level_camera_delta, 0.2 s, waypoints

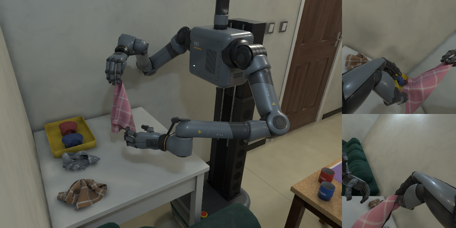R -223 345 975, -10 88 -47, -17 -48 -86, 0, tips 13 44 122, 24 48 124, 6 54 128, -13 48 121. L -139 511 863, -46 11 88, 88 2 47, 47, tips 17 -15 123, 26 -79 125, 6 -79 125, -15 -78 121. Base. Camera 1477, 0 46 89, 100 0 0

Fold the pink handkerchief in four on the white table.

R498501501500500500500t509534480i498478488m500482490r500501500 L499501501499500499500t500501500i501499500m500499499r500500500 B500500499
